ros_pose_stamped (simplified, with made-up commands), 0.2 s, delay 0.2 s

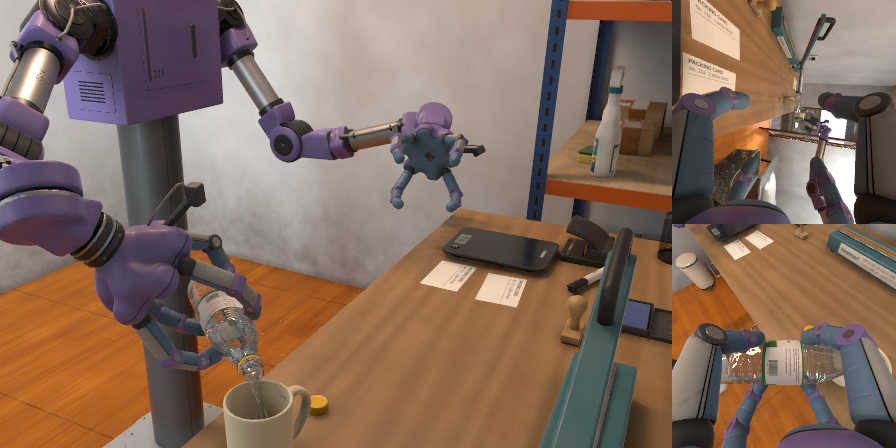R 662 -571 135, 38 60 -70, 23 -80 -56, 78, tips 0 -50 178, 49 -3 178, -3 48 178, -49 4 178. L 721 30 173, 29 -92 -26, 73 4 68, 132, tips 0 76 179, 75 0 179, 0 -75 179, -75 0 179. Camera 1124 -1132 530, -44 83 -35, 88 47 0
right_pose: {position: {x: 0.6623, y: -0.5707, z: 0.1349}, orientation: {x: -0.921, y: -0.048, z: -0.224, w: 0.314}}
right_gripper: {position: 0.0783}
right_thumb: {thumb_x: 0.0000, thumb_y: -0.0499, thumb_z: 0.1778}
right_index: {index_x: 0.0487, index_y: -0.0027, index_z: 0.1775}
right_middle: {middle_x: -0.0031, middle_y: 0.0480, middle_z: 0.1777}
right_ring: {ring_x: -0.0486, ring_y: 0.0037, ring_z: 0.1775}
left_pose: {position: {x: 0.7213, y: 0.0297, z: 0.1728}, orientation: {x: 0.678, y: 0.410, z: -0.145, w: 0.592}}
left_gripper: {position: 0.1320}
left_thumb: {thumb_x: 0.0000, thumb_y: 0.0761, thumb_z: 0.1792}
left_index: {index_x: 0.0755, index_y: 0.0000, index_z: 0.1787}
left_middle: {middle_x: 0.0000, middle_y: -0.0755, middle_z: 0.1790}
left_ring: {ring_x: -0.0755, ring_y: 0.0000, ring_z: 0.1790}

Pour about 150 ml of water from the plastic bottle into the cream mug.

right_pose: {position: {x: 0.6615, y: -0.5698, z: 0.1285}, orientation: {x: -0.922, y: -0.057, z: -0.239, w: 0.298}}
right_gripper: {position: 0.0636}
right_thumb: {thumb_x: 0.0000, thumb_y: -0.0395, thumb_z: 0.1748}
right_index: {index_x: 0.0335, index_y: 0.0004, index_z: 0.1733}
right_middle: {middle_x: 0.0003, middle_y: 0.0312, middle_z: 0.1726}
right_ring: {ring_x: -0.0325, ring_y: 0.0000, ring_z: 0.1726}
left_pose: {position: {x: 0.7214, y: 0.0298, z: 0.1728}, orientation: {x: 0.678, y: 0.410, z: -0.146, w: 0.592}}
left_gripper: {position: 0.1322}
left_index: {index_x: 0.0759, index_y: 0.0000, index_z: 0.1787}
left_middle: {middle_x: 0.0000, middle_y: -0.0763, middle_z: 0.1787}
left_ring: {ring_x: -0.0763, ring_y: 0.0000, ring_z: 0.1787}
